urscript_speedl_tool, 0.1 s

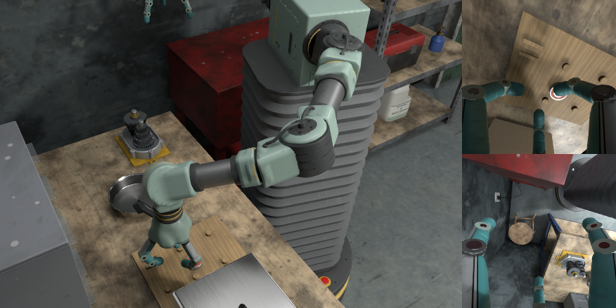R -207 625 1450, 0 100 0, 26 0 -97, 142, tips 0 -82 147, 71 41 147, -71 41 147. L -120 852 628, 0 100 0, 10 0 100, 48, tips 0 32 132, 28 -16 133, -28 -16 133. Base. Camera 1812, 1 65 76, 100 -1 0

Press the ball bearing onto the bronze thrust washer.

speedl(in_tool([0.000, 0.000, 0.000, 0.00, 0.00, 0.00]), a=5) # right
rq_move(0) # right
set_thumb([0.000, 0.000, 0.000]) # right
set_index([0.000, 0.000, 0.000]) # right
set_middle([0.000, 0.000, 0.000]) # right
speedl(in_tool([-0.106, 0.072, 0.038, 0.00, 0.00, 0.00]), a=5) # left
rq_move(168) # left
set_thumb([0.000, 0.000, 0.000]) # left
set_index([0.000, 0.000, 0.000]) # left
set_middle([0.000, 0.000, 0.000]) # left
set_base([0.000, 0.000, 0.00])
